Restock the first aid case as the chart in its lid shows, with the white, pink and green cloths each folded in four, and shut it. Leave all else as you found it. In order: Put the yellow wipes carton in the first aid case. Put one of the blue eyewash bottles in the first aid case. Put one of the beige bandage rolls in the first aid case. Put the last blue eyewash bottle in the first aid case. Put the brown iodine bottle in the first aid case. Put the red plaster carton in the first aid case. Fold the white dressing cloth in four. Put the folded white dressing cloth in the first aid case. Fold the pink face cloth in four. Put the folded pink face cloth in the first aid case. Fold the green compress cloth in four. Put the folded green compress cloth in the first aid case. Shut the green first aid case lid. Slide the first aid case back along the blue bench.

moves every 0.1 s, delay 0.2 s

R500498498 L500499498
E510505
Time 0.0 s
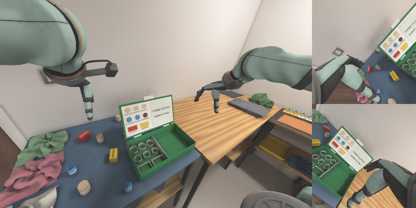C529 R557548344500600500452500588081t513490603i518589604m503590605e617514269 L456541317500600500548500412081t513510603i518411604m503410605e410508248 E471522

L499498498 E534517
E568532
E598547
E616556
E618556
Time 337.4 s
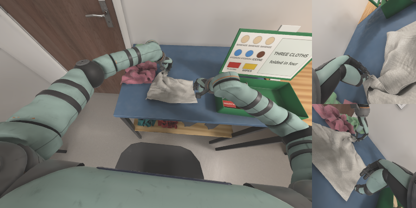C562 R555613329500600500492500600026t513520605i518558606m503559605e617584263 L519621375500600500421500439000t511460601i518454605m502454604e445565315 E506554

hold
Lt506479488i499519490m502509496
Lt504490495i499510495m502502498
Lt502509502i500496499m501493501
Lt502520503i500488500m501487501
Lt502522504i500487501m501489501
Li500490501
Lt500506501i500497500m500497500
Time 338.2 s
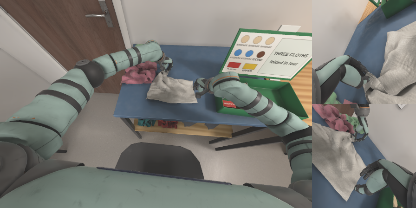C562 R555613329500600500492500600026t513520605i518558606m503559605e617584263 L519621375500600500421500439011t512470603i518447605m503446605e445565315 E506554

hold
hold
hold
L499498499
L499497499
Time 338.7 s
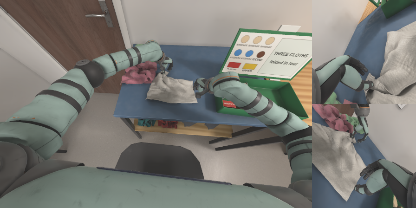C562 R555613329500600500492500600026t513520605i518558606m503559605e617584263 L519621375500600500421500439027t513480605i518441605m503441605e445565315 E506554

L499496499
L499494499
L499491498
L499488497
L498484496
L497481493
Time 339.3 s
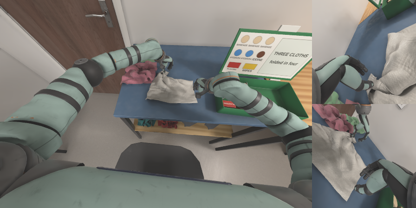C562 R555613329500600500492500600026t513520605i518558606m503559605e617584263 L519618375500600500421500439027t513480605i518441605m503441605e445564315 E506554

L496482492
L498489494
hold
hold
L496498495500498500500e495496501
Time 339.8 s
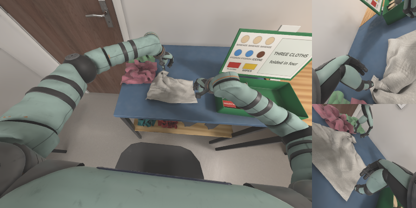C562 R555613329500600500492500600026t513520605i518558606m503559605e617584263 L518611373500600500421500439027t513480605i518441605m503441605e441560316 E506554

R499500499i500501500m500501500 L492496490500495500500i500499500
R498500499500501499500 L488496484500493500500
R498500498t500499500i500502500 L485496480500492499500t500501500m500499500
R498501499 L483497479500490499500
R497502499500501500500m500501500 L483497478500489500500i500499500
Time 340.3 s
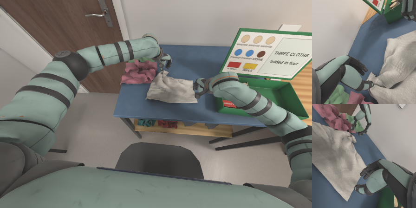C563 R555614329500600500492500600027t513520605i518559606m503559605e617584263 L515610368500600500426500432027t513480605i518441605m503441605e435557316 E506554

R498502499 L484498477500489500500
R498502499500501500500t500499500 L485498477500489500500t500501500m500499500
R498503499500501500500 L485499477499489500500
R498503499500501500500 L486500476499490500500
R498503499 L486503475499490501500
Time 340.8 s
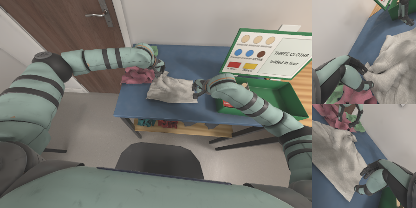C563 R554615329500600500494500600029t513519605i518560606m503560605e616586264 L506610356501600501442501419029t512481605i518440605m503440605e423556313 E506554

R499503499 L485507474499489501500
R499504499 L486510475499489500500
R498505499 L488513476499490500500
R498506500 L489515480499490501500
R499507500 L492517485499490501500
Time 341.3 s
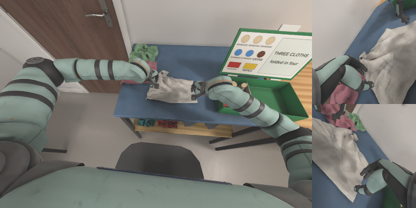C562 R554618329500600499495501600030t513518605i518560606m503560605e615587263 L498614343501600500460500409030t512482605i518440605m503439605e416558311 E506554

R500509499 L496517490499493500500
R500511498 L498515495e502508498
R500509499 L498512497
R499506499 L499508498
R500503499 L500504498
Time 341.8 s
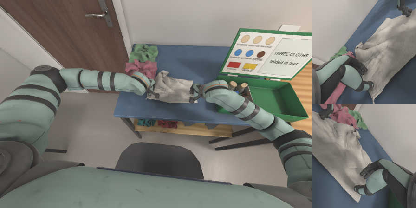C562 R553624329500600499495501600030t513518605i518560606m503560605e614590261 L495623337500600499471499404030t512482605i518440605m503439605e415564309 E506554

R500500499
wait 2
L499499500
R500500499 L499500500
R500501499 L500500499
L500501499
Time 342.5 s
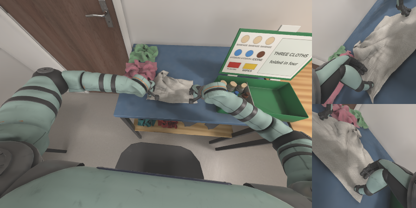C562 R553626329500600500495500600030t513518605i518560606m503560605e614591261 L495626337500600499471499404030t512482605i518440605m503439605e415566308 E506554

hold
L500501499m501500501
Ri499500500
Ri499500499
R500502499t500499500m501501500
Lm500499501
hold
Lm500498501
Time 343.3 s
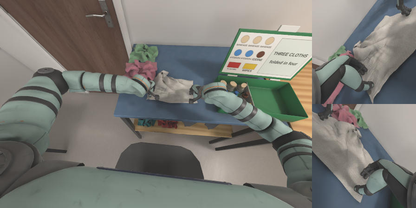C562 R554626330500600500495500600029t513519605i517560605m504561605e614591261 L495626338500600499471499404029t512482605i518440605m504440605e415566309 E506554

R500501500
Rt500503499m499500500 Lt501497499m499500500
Rt501512497i500494499m500497499 Lt501492499i500504500m500502500
Rt502520495i500489498m500494499 Lt501487497i500507499m500504499
R500501499t502521493i500487497m500493498 Lt501486496i500508498m500505499
Rt502520492i500486496m500492498 Lt501483494i500511497m500507498
R499501499t501509497i500493498m500495499 L499501498t501491497i500506498m500504499
Rt500501501i500498500m500498501 Lt499513504i500494502m500496502
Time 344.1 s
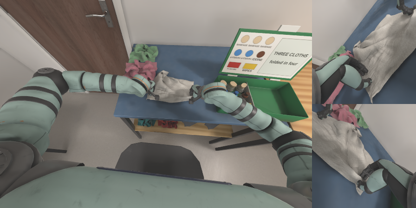C562 R554626330500600500495500600006t514535600i517551603m504555603e613591261 L495626337500600499471499404014t513471602i518445604m504444604e415566308 E506554

Rt499497502i500500501 Lm500493503
R500499500 L500499500m500492503
R500499500t499498501i500499500m500499500 L500500500i500493502m500494503
Rt500500501i500498500 Lt500506501m500494502
Lt500506500i500494501
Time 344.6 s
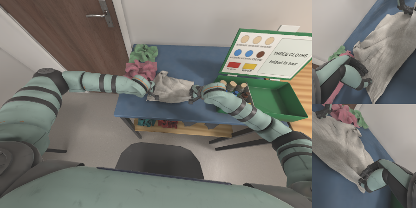C562 R553626330500600500495500600002t514536601i517549603m504551604e613591261 L495626337500600499471499404017t513475604i517446604m504444604e415566309 E506554

Lt500504500
Rt500499501i500500501m500500501 Lt500502500i501496501
Rt500497501i500501501 Lt500499500m499496502
Rt500496501i500502501 Lt500498500
Rt500501500i500499500m500499500 L499502500500500500500i500499500
R500501500t501512496i500493498m500495499 L499502500501500500500m500497501
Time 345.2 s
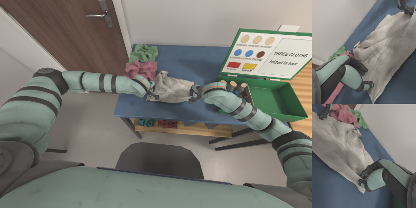C562 R554626330500600500495500600002t513535602i517548604m504551604e613591261 L495626337500600499471499404028t513481604i518441606m504441605e415566309 E506554

Rt503522489i499486494m500492497 L499502499501500500500
R499502499t503525486i499484492m500491496 Lm500498501
Ri499483492m500491496 L499501500500500500500i500501500
R500501499
Rt503525486
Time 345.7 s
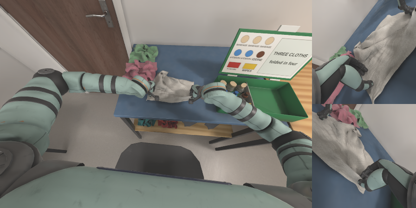C562 R553626330500600500495500600000t513536602i517547604m503548604e613591261 L495626337500600501471501404026t513479604i518440606m503441605e415567308 E506554

Rm501491496 Li500501500
R499502499 Li500502500m500499501
Rt503526486i497483492
hold
Lt500499500
Ri497482491m500490495
Rt503526485
Lm500499501
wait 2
Lm500500501
hold
R500501499
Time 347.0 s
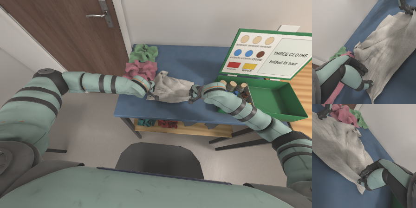C562 R553626330500600500495500600000t514536603i519547604m503547604e613591261 L495626338500600501470501404024t513479604i518443606m504442606e415567308 E506554

hold
R499502500 Lm500499500
Li500499500
R500502499
L500500499t499500501
L500501499
hold
Lt500501500m499500500
Lt500502500
Lm500501500
R500501499
Lt500503500
hold
R500502499
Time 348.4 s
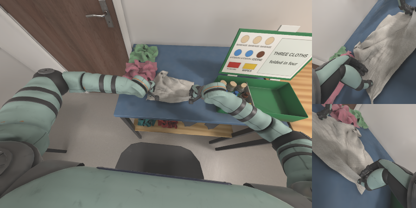C562 R554626330500600500495500600000t514536603i519547604m503547604e613591261 L495626337500600500470501404023t512478605i518442606m503442605e415567308 E506554

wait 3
R500501499 L499502499
hold
Li500500499
R500502500
L500501499
hold
R500501499 Li500500501m500499500
L499502500
R500502499
L499501499t501502501
hold
hold
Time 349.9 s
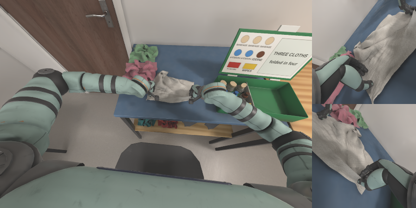C562 R554626330500600500495500600000t514536603i519547604m503547604e613591261 L495626338500600501470501404024t513479604i518442605m503442605e415567308 E506554

hold
hold
Lt500503500
hold
L500501499
hold
Li499500499
Lm500501500
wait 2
L500502500t499502501i501500501
hold
L500501499
Lm500499500
hold
Lt500501500
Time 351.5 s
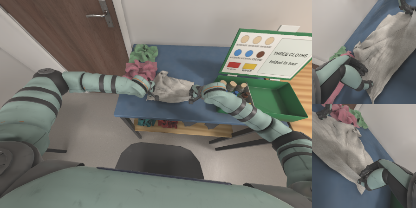C562 R554626330500600500495500600000t514536603i519547604m503547604e613591261 L495626337500600500471500404024t512479605i518442606m503443605e415567308 E506554

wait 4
Li499500499
hold
L499502500
hold
hold
Lt500501500i501500501
hold
hold
hold
L500502499
hold
Li500499500
Lt500500501
L500501499
hold
hold
hold
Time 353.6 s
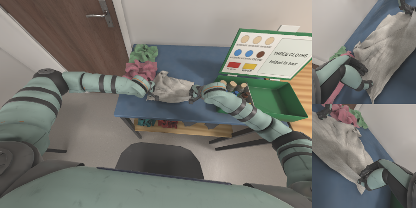C562 R554626330500600500495500600000t514536603i519547604m503547604e614591261 L495626337500600500471500404024t513479605i518442605m503442605e415567308 E506554

hold
hold
Lt500501499
hold
hold
L500500500
hold
L500501500
hold
Lt501499501m500500501
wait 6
L499501499
hold
Lm500499500
hold
hold
L500500500t500500499
hold
L500501500
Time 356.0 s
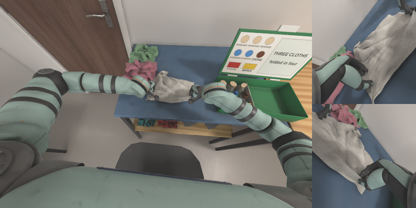C562 R554626330500600500495500600000t514536603i519547604m503547604e614591261 L495626337500600500471500404024t513479604i518442605m503442605e415567308 E506554

hold
hold
hold
hold
hold
L500501499t500500501
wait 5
Lt500501500
L500501500
hold
Lt500501500
hold
hold
Lt500501501i500501500
hold
hold
Lt500502500
hold
Li500499500
hold
hold
hold
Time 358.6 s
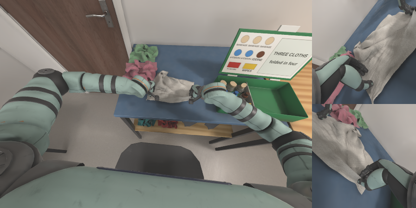C562 R554626330500600500495500600000t514536603i519547604m503547604e614591261 L495626337500600500471501404024t513479604i518442605m503442605e415567308 E506554

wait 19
Lt500502501
Li499500500
hold
hold
Li501500500
Li501500500
hold
Lt500503500
hold
hold
hold
hold
hold
hold
hold
hold
hold
hold
hold
hold
Lt501502500
hold
hold
hold
L500502499
hold
L499501499
hold
Lm499500501
Lt500502501
hold
L500502499
hold
hold
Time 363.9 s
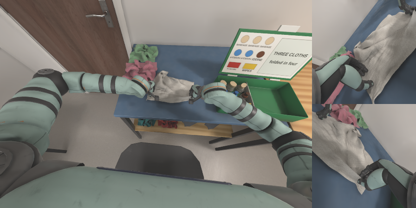C562 R554626330500600500495500600000t514536603i519547604m503547604e614591261 L495626338500600501470501404024t513479605i518442605m503443605e415567308 E506554

L500501499t500501500m501499500
hold
Lm501498500
hold
L500501500
L500502500
hold
hold
Lt500501501
L500501499
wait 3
Lt500502500m500501500
L499501500
hold
hold
L500502500
Lm499500501
hold
L499501499
hold
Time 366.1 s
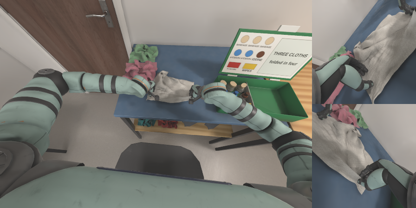C562 R554626330500600500495500600000t514536603i519547604m503547604e613591261 L495626338500600500470501404024t513480605i518442605m503443605e415567308 E506554

Lm500499500
L500502499t500501500
hold
hold
Lt500501500
L499501500
Lm501499500
hold
hold
L500502500
Lm500499501
hold
Lt500500501
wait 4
Lm499499500
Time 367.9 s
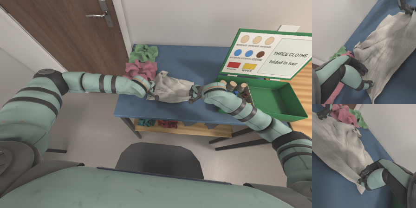C562 R554626330500600500495500600000t514536603i519547604m503547604e614591261 L495626338500600500471500404024t513479605i518442605m503442605e415567308 E506554

L499502499
hold
L500501500
hold
Lt500500499
hold
hold
Lt501500500m501500501
hold
L499502499
L500502499
L500501499
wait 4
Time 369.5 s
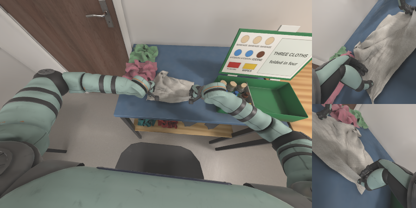C562 R554626330500600500495500600000t514536603i519547604m503547604e614591261 L495626337500600501470501404024t513479604i518442605m504443605e415567308 E506554

L500502499
Lm499499500
Lt500499501
L500501500
Lt500500501
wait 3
Lm501500500
hold
hold
Lt500500499
hold
hold
L500500499
Lm499500500
L500501500
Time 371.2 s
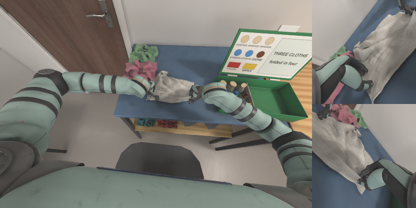C562 R554626330500600500495500600000t514536603i519547604m503547604e614591261 L495626337500600500471500404024t513479604i518443605m504442605e415567308 E506554

Lt500501500
hold
Lm500500501
Lt501500501
hold
hold
L499502499
Lm501499500
L500501500
L500501500
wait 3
L500502499
Lm499500500
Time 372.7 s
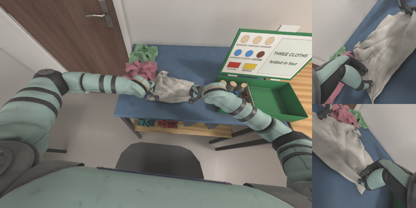C562 R554626330500600500495500600000t514536603i519547604m503547604e614591261 L495626337500600500471500404024t513479605i518442605m504442605e415567308 E506554

hold
L500501500
hold
hold
Lt500501500
L500502500
hold
Lt501501500
L499501499
Lm501499501
hold
L500502500
hold
L500501499
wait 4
Lm499498501
Lt500501501
hold
hold
L500500500
hold
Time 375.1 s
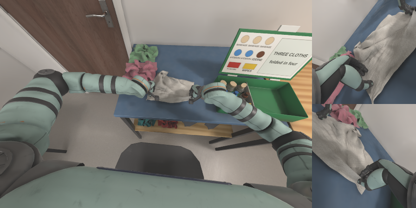C562 R554626330500600500495500600000t514536603i519547604m503547604e614591261 L495626337500600501470501404024t513479605i518442605m503442606e415567308 E506554

L500501500m500498500
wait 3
L499500499t500502500
hold
Lm501500500
R500501499 L500501500m501501500
Lt500501500
R500502500
hold
hold
Lm499501500
Lt500501499
R500501499
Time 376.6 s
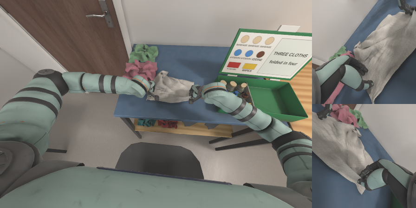C562 R554626330500600500495500600000t514536603i519547604m503547604e613591261 L495626338500600500471501404025t513479605i518442605m504442605e415567308 E506554

hold
L500501499
R500502499
Lt500499501
hold
hold
R500501499 Lm500499501
hold
Lm501499500
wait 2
R500502500 L500500500
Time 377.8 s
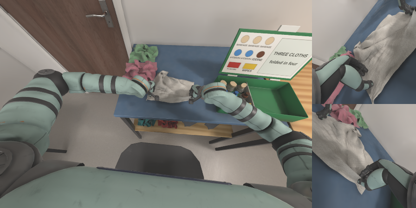C562 R554626330500600500495500600000t514536603i519547604m503547604e614591261 L495626337500600501471501404024t513479604i518442605m504443605e415567308 E506554

hold
R500501499 L500501500
hold
Lm499499501
hold
Lt500499501
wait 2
L499501500t501499500
hold
L500500500
hold
L500501500t500500499
Lm500500499
hold
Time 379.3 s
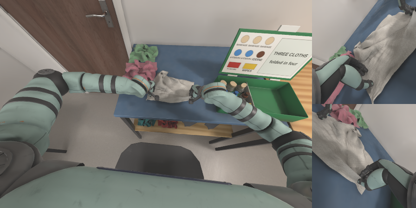C562 R554626330500600500495500600000t514536603i519547604m503547604e613591261 L495626337500600500471501404024t513479605i518442605m503442606e415567308 E506554

hold
hold
L500501499
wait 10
Lt501500501
hold
hold
hold
Lt501502500
Lt501504500i500498500m500498500
hold
Lt501504500
hold
Lt501504501
hold
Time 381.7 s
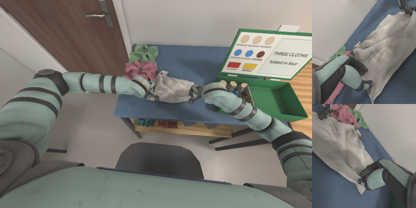C562 R554626330500600500495500600000t514536603i519547604m503547604e613591261 L495626337500600500471500404026t513480604i518441605m503440605e415567308 E506554

Lt500497500i500504500m500504500
Lt500496500
hold
Lt501494499i500504499m500501500
Lt502481494i499511496m501505498
Lt503471488i499518493m501509497
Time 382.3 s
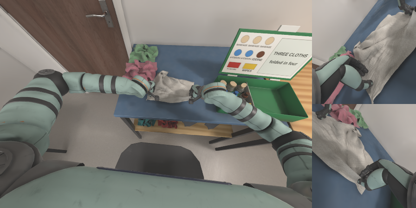C562 R554626330500600500495500600000t514536603i519547604m503547604e613591261 L495626337500600500471500404020t513477604i518445605m503444605e415567308 E506554

Lt503473487i499517493m500510496
L499500500t502482491i500513495m500507498
Lt502482491i500515494m500505499
L500501499t502482491m500503500
Li497515494m500505499
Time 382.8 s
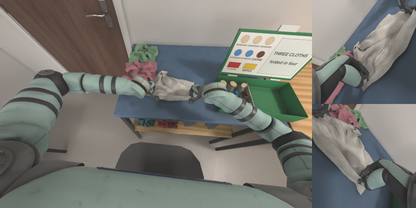C562 R554626330500600500495500600000t514536603i519547604m503547604e613591261 L495626337500600501471501404000t514461600i518453603m504453601e415568308 E506554

Lt502490496i496507498
L500501500t502496499i497503500m500504500
Lt502501502i499502500m501503501
Lt502504503i499500501m501502501
Lt501506503i499499501m501501501
Lt502497499i499505498m501504499
